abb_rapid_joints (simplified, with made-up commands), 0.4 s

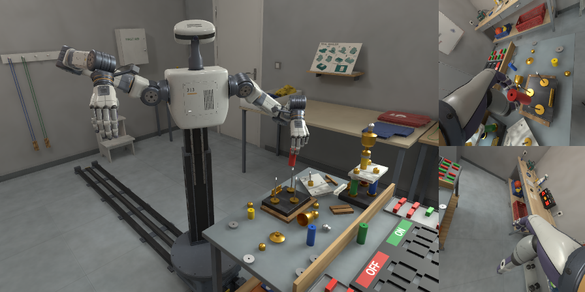R joints -8 119 22 112 100 -59 36, 501 -359 489, 0 0 -100, 100 0 0, 96, tips 15 -12 123, 21 106 124, 4 106 125, -13 107 122, -28 104 102. L joints -22 50 33 135 66 -81 -1, 376 363 256, 1 -1 -100, -94 35 -1, 21, tips 16 -28 124, 24 -66 125, 7 -63 125, -10 -42 57, -22 -42 51. Torso joints 808. Base. Camera 1416 -252 775, -89 23 -38, 26 96 -3
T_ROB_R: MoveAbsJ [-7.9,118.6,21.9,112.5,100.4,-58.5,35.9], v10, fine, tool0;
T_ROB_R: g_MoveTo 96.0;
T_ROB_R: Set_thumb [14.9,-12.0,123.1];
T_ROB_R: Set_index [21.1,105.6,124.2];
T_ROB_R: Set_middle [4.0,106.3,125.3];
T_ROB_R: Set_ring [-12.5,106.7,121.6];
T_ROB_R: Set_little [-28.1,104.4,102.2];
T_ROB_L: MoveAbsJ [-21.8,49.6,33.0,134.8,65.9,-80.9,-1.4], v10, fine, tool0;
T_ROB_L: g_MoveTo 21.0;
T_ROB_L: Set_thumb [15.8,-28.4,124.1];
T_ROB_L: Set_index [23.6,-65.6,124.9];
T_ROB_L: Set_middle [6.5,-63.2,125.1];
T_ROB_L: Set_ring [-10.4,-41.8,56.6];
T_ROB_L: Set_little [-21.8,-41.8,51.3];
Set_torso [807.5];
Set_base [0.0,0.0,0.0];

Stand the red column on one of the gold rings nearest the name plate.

T_ROB_R: MoveAbsJ [-7.9,118.7,21.9,112.5,100.3,-58.6,35.9], v10, fine, tool0;
T_ROB_L: MoveAbsJ [-25.2,47.3,36.7,134.9,66.8,-81.1,-5.0], v50, fine, tool0;
T_ROB_L: g_MoveTo 6.3;
T_ROB_L: Set_thumb [16.6,-42.2,120.2];
T_ROB_L: Set_index [22.7,-58.9,122.9];
T_ROB_L: Set_middle [6.3,-56.7,122.4];
T_ROB_L: Set_ring [-10.4,-42.7,55.7];
T_ROB_L: Set_little [-21.4,-41.8,51.1];
Set_base [0.0,0.1,0.0];
